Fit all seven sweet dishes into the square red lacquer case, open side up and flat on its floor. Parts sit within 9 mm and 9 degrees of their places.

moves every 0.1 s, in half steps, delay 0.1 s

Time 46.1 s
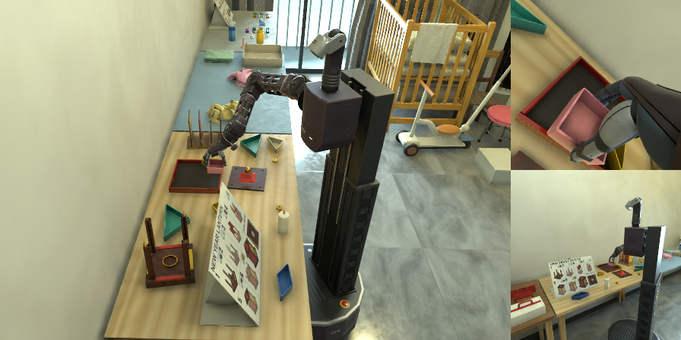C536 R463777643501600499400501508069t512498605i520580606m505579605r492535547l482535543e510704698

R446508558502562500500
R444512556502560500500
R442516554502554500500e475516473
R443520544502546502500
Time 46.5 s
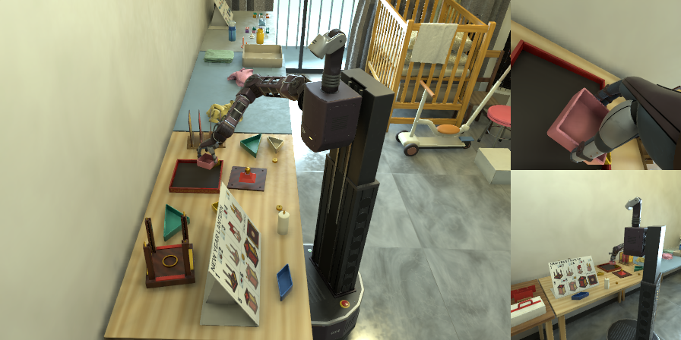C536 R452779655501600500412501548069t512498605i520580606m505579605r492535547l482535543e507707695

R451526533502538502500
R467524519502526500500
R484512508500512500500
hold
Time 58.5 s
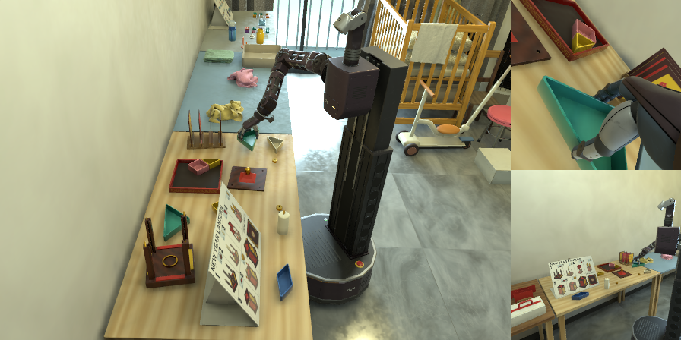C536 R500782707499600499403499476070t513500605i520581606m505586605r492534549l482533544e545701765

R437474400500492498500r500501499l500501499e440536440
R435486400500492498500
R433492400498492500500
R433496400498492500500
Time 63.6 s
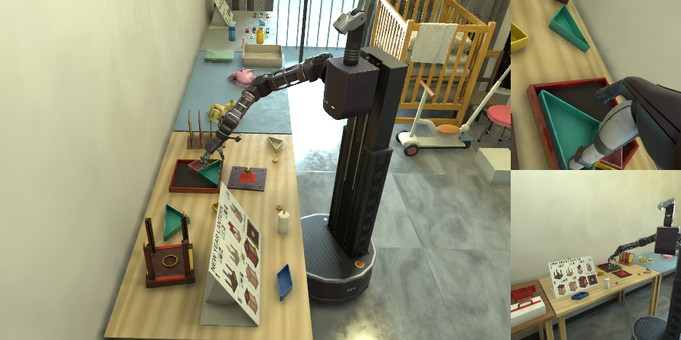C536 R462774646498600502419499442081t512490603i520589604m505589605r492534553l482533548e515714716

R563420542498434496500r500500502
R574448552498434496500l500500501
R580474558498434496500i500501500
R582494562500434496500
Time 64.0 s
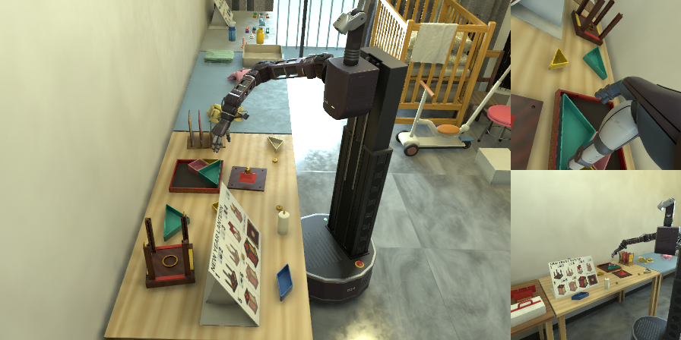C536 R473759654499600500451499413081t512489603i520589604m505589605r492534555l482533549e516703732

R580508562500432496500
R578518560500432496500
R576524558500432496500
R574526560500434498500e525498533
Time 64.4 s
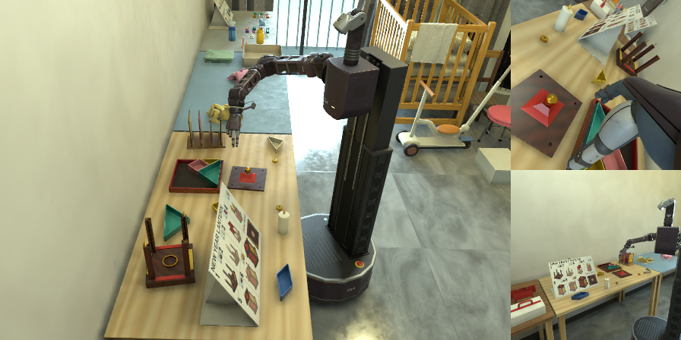C536 R489759667500600500494500400081t512489603i520588605m505589605r492534555l482533550e523702744

R572528560500434498500
R572528560500432498500
R574530560500432498500
R572530564500434500500
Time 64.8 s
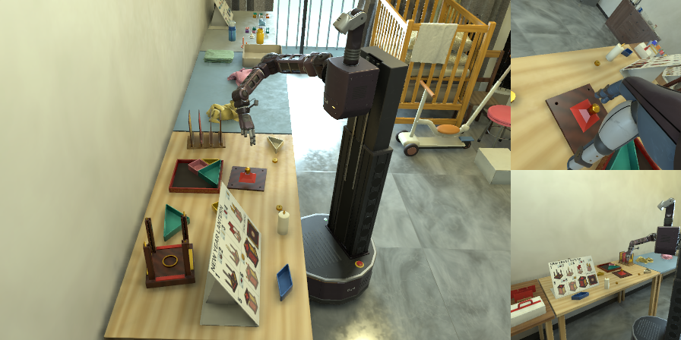C536 R503765679501600500539500408081t512489603i520588605m505589605r492534555l482533550e527702750

R574532566500434500500
R574532570500434500500
R574534572500434500500
R574536576500434500500
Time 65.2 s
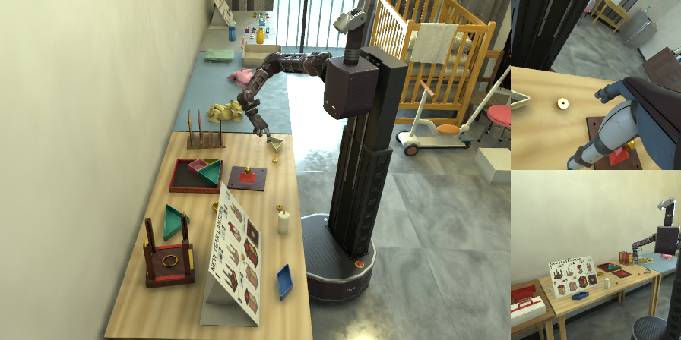C536 R518771692501600500576500435081t512489603i520588605m505589605r492534555l482533550e532702755

R572538580500436500500
R564540582500442500500
R554540580500450500500
R536540569502460500500
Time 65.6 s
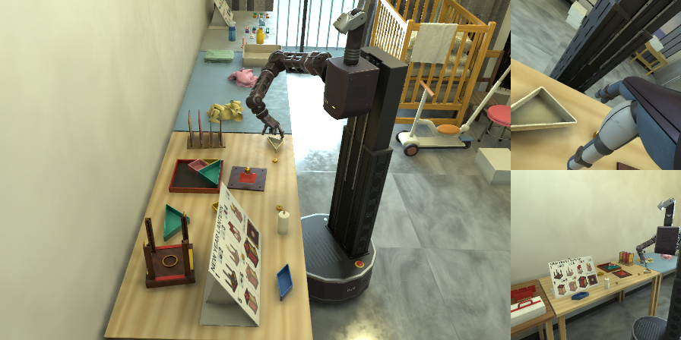C536 R531779708500600499596500473081t512489603i520588605m505589605r492534555l482533550e537702760

R519538551502472500500
R507526528500486500500
R502510510500494500500
R500500500
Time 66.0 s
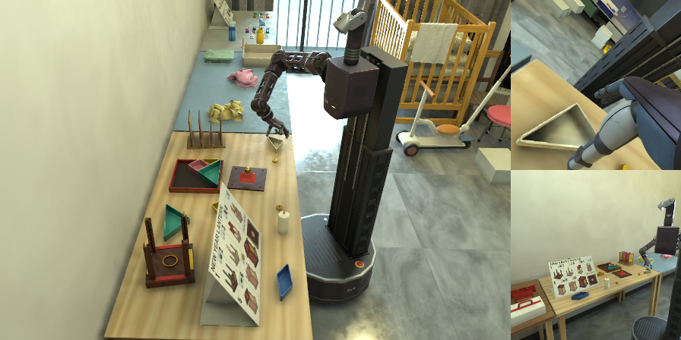C536 R537786719500600500600500494081t512489603i520588605m505589605r492534555l482533550e540702761

hold
hold
hold
R502518496t500505502i500496501m500495500e492502494
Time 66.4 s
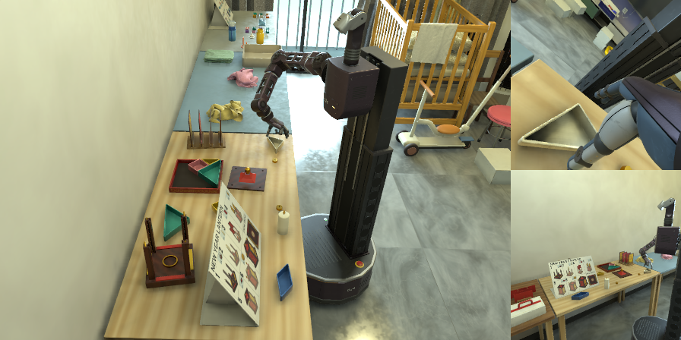C536 R536786719500600500600500494081t512489603i520588605m505589605r492534555l482533550e540702761

R502534494
R502540494i500497500m500495500
R502536496t500507501i500502499m500500501
R502530500t500501500i500503499m500499500
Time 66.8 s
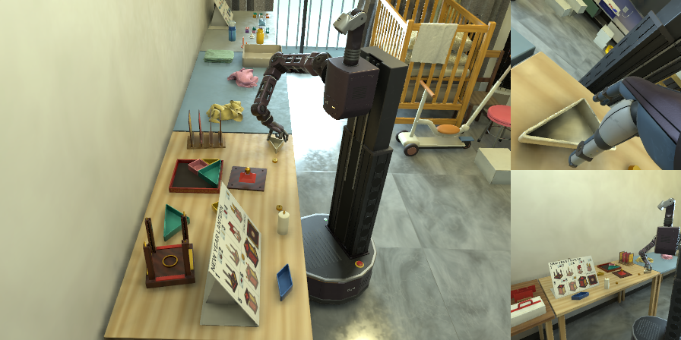C536 R537792719501600500600499494076t513494605i520581607m505584605r492534555l482533550e538704759

R500520500502500502500t500506501i500502499m500496500
R500510500t500497499i500503498m500499499
Rt500506501i500502499m500498500
R502500498t500496499i501505498m500502500
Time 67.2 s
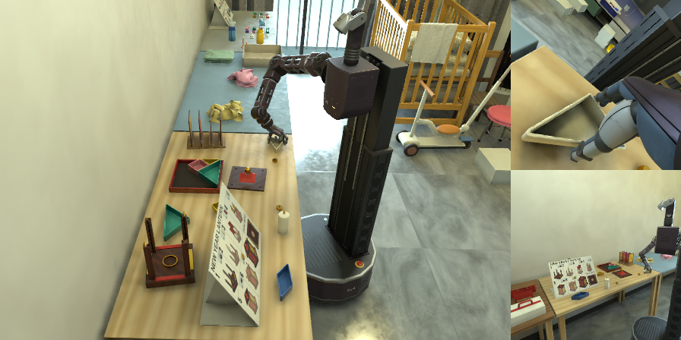C536 R537796719500600501600500494071t513498605i519580607m505583605r492534555l482533550e537707758

Ri501505498
Ri501505498
hold
Rt500505500i500501499m500496500
Ri500501499
Rt500505500i500502499m500495500
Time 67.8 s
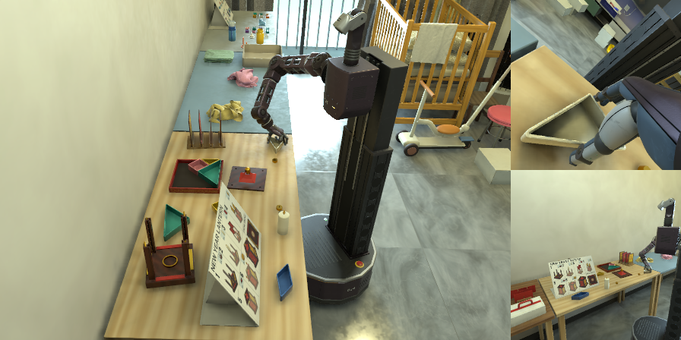C536 R537796719500600501600500494074t513496605i520581607m505583605r492534555l482533550e537707758

Rt500504500i500503498m500495500
Rt500504500i500504498m500495500
Rt500504500m500495500
Rt500499500i500508498m500495500
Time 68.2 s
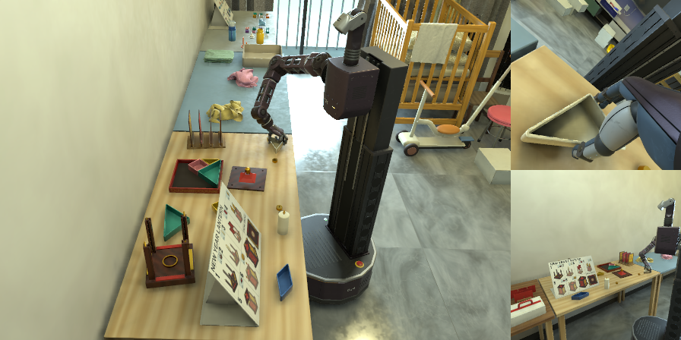C536 R537796719500600501600500494064t513502605i519579607m505577605r492534555l482533550e537707758

Rm500495500
Rm500495500
Rm500495500
Rm500495500
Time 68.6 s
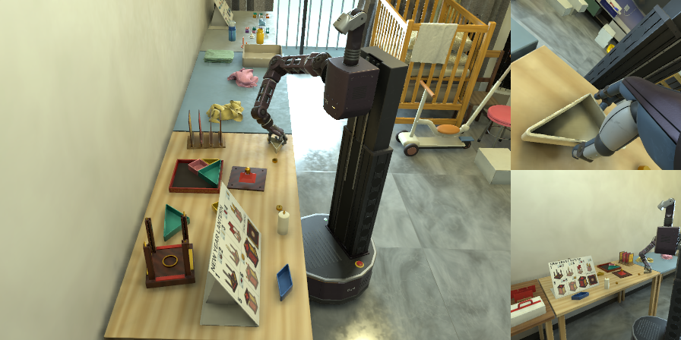C536 R537796719500600501600500494065t512501605i519586605m505571605r492534555l482533550e537707758

Rm500495500
Rt500505500i500498500m500498499
Rt500512501i500495502m500497499r500500498l500500499
Rt501519500i500492502m500494498l501500498
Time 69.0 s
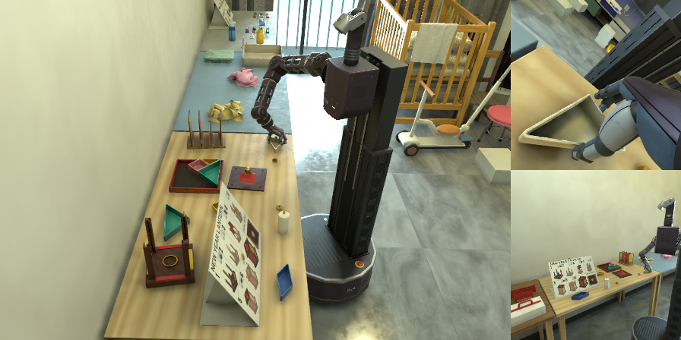C536 R537796719500600501600500494064t513500604i519586605m505567606r492534555l482533550e537707758

Rm500492498r500500497
Rt500514499i500495501m500489498l501500498
Rm500487497r500500498l500500498
R500496498t499513499i500497500m500486497r500500498l500500498
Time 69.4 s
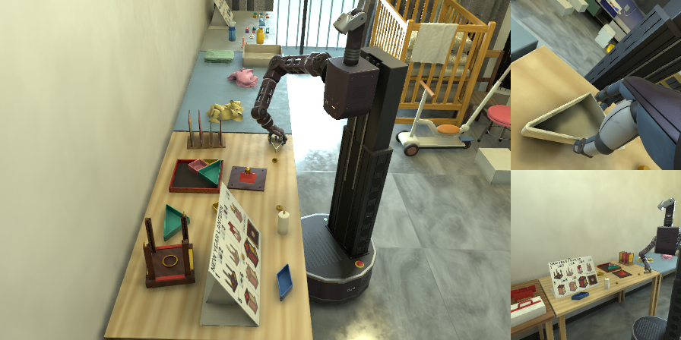C536 R537796719500600501600500494055t514506605i519579607m505570605r492534552l483533547e537707758

R498476498t499514499r500500498l500500498
R496454496500502500500r500500498
R488438494500510500500
R480432493500522500500r500500498l500501498
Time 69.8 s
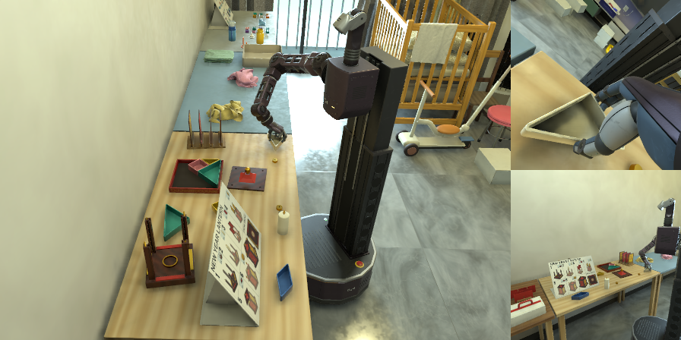C536 R536790719500600501600500493055t513506605i519577607m505569605r492534550l482533545e538705759

R474436489500534500500
R468440487502544500500
R461446483504552500500
R457450481504556500500t498515499r499501499l500501499
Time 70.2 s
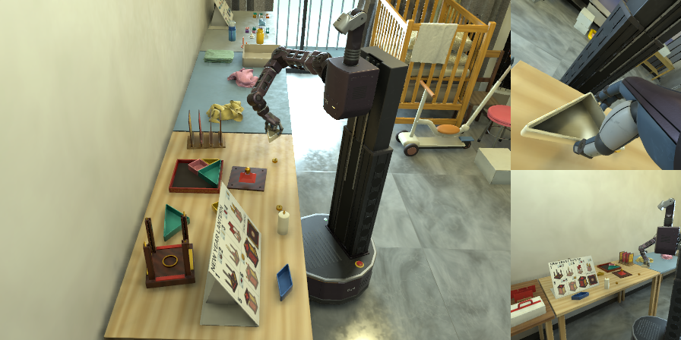C536 R530778717500600501595501469055t513506605i519577607m505569605r492534548l482534544e540698763

R453454481504558498500
R451458481504558498500
R453464481506558498500
R453468479506560498500r500501499
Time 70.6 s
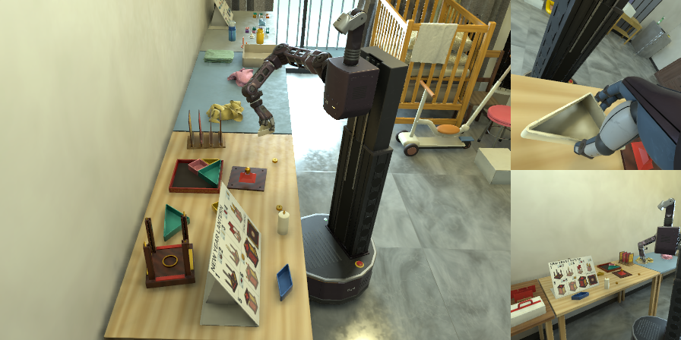C536 R521769713502600504575501434055t512506605i519577607m505569605r491534547l482535543e542695765

R453470479506560498500
R451472479504560498500
R453474479504560498500
R453474481504560498500
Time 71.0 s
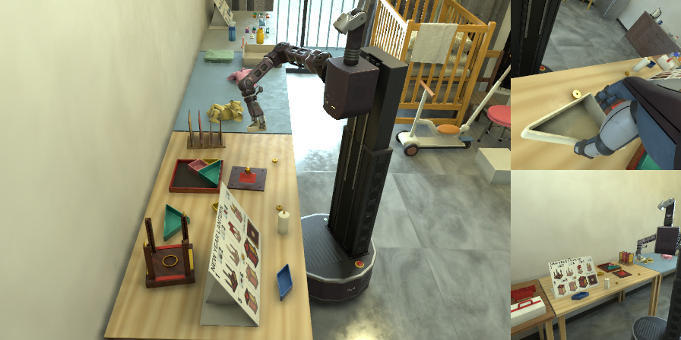C536 R511763710506600506542503409055t512506605i519577607m505569605r491535547l482535543e542693765

R454476483504560496500
R454476483502560496500
R456480483502558498500
R460480485502554498500
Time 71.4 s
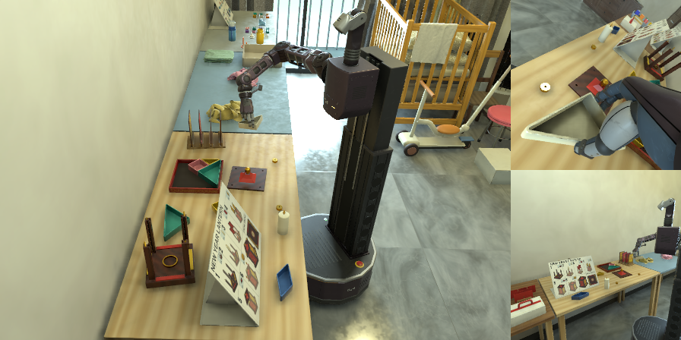C536 R502758706512599504502504400055t512506605i519577607m505569605r491535547l482535543e542692766

R474486489500536498500
R490494494500516500500
hold
R502500498
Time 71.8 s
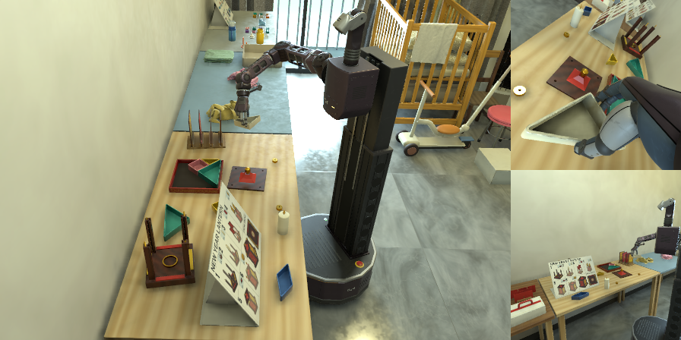C536 R497756705513599502481505402055t512506605i519577607m505569605r491535547l482535543e542691766

hold
hold
R502498498
R502498496
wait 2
Rt500514499m500487498r500501500
hold
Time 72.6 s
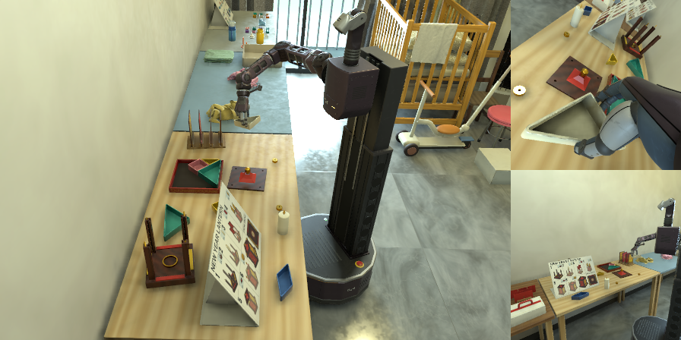C536 R497756704513599502481505402055t512506605i519577607m505569605r491535547l482535543e542691766

hold
B502502499
B506506496
B513512491
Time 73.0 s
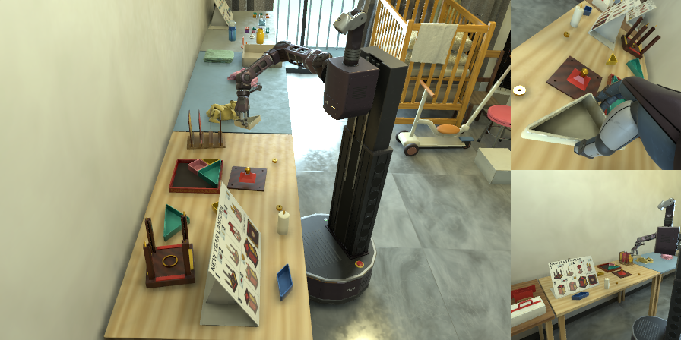C536 R497756704513599502481505402055t512506605i519577607m505569606r492536547l482535543e542691765

B520519485
B527526480
B532532477
B537536474
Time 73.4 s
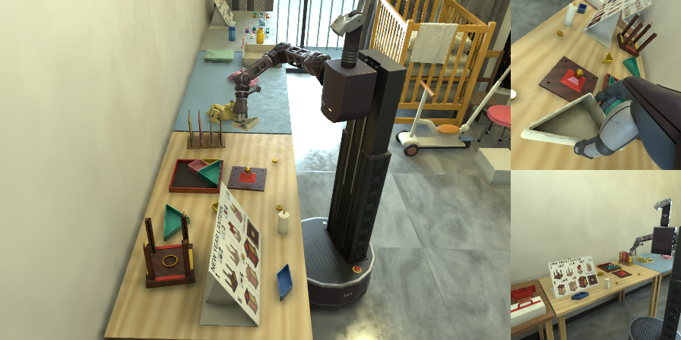C536 R494756700513599502477505403055t512506605i519577607m505569606r492536547l482535543e542691758

R500500498 B542539470
B545542467
B548545466
B550547464
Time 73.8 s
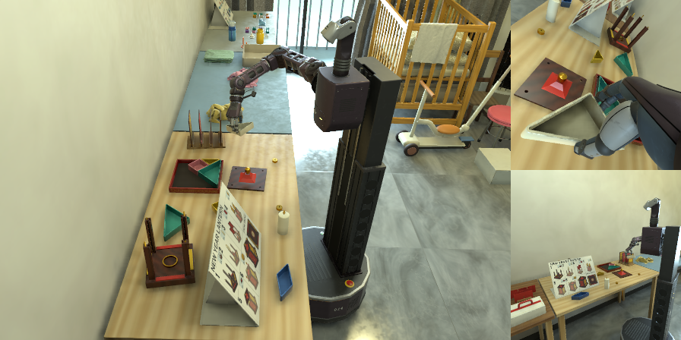C536 R487756688513599501468505405055t512506605i519577607m505569606r492536547l482535543e539691743

B551548464
B550547464
B549546465
B547544466
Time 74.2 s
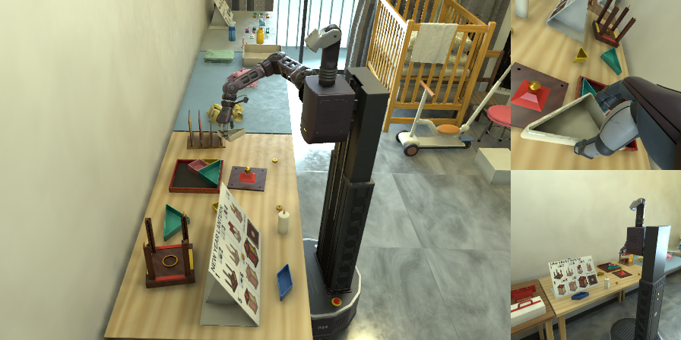C536 R476756675513599499458505409055t512506605i519577607m505569606r492536547l482535543e534691724

B543541469
B539536472
B534532476
B529527479
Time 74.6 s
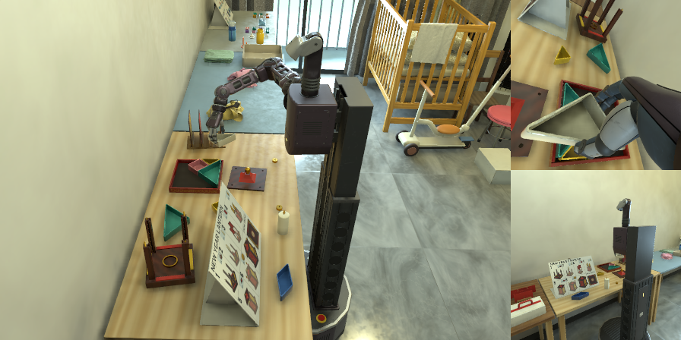C536 R465756664513599498450505414055t512506605i519577607m505569606r492536547l482535543e528691708

B522522483
B516516488
B509509494
hold
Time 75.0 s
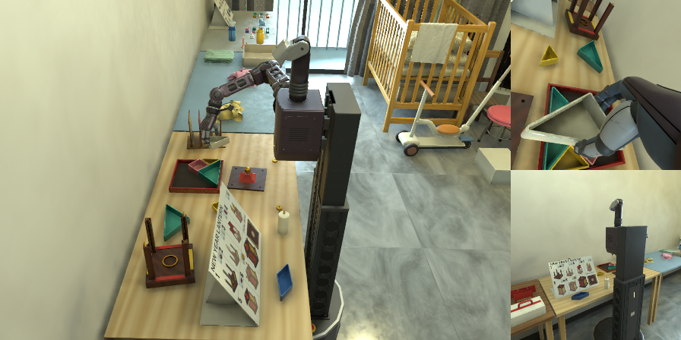C536 R459757660513599497445505416055t512506605i519577607m505569606r492536547l482535543e524691699

hold
hold
hold
hold
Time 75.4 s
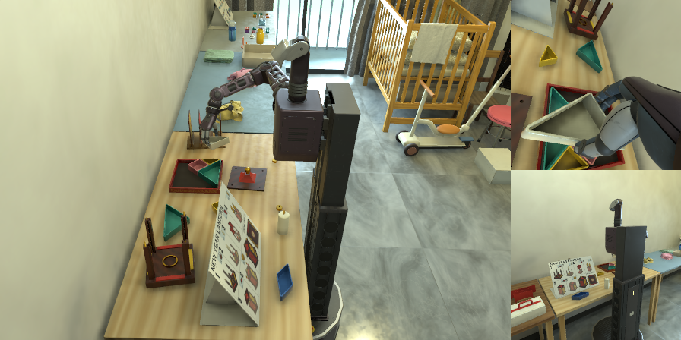C536 R459757660513599497445505417055t512506605i519577607m505569606r492536547l482535543e524691699

hold
hold
hold
R484504498500516500500
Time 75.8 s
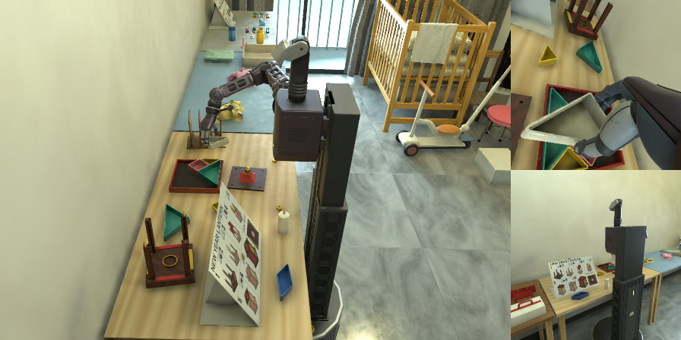C536 R459756659513599497445505416055t512506605i519577607m505569606r492536547l482535543e524691699

R466510499502532502500
R456514503502544502500
R454516507504550500500
R456516511504556500500
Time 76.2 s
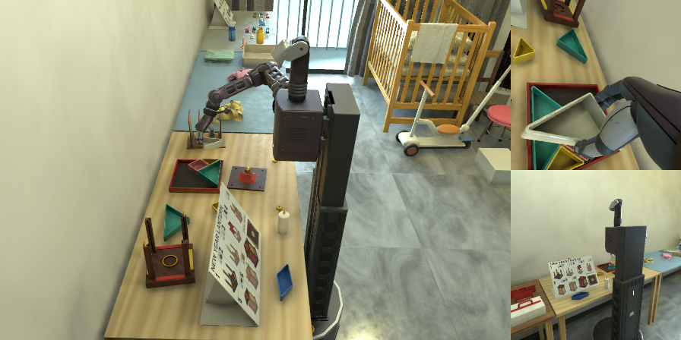C536 R452759660512599495428505431055t512506605i519577607m505569606r492536547l482535543e522692698

R458516517504558500500
R463514521504560500500
R467516525504562500500
R471516525504564500500
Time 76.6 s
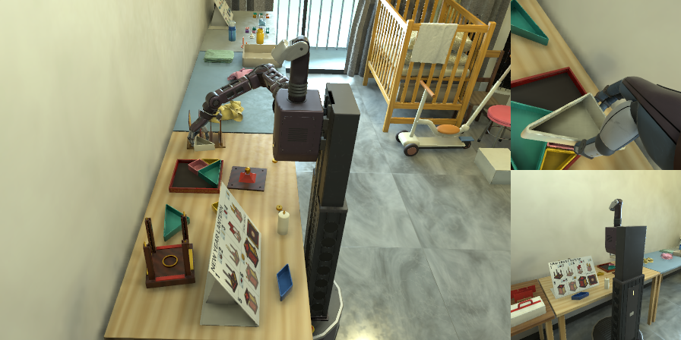C536 R444762664510599494407508465055t512506605i519577607m505569606r492536547l482535543e520694698

R473516525504564500500
R473518525504564500500
R475522525504562502500
R475524521506562502500t501515499
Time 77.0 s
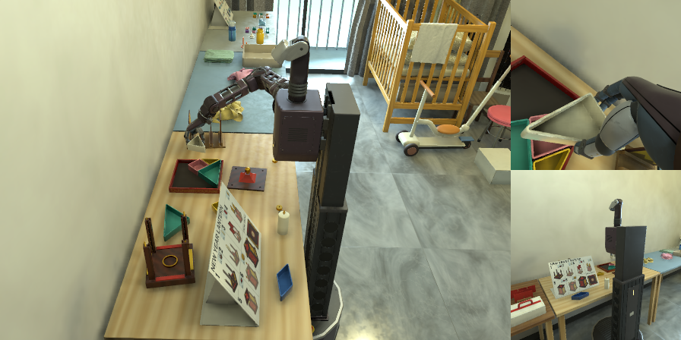C536 R438766669508599492401508508055t512506605i519577607m505569606r492536547l482535543e517697696

R475526519506564504500
R474530515506564504500e463530479
R474534511506564504500
R472534507508564504500
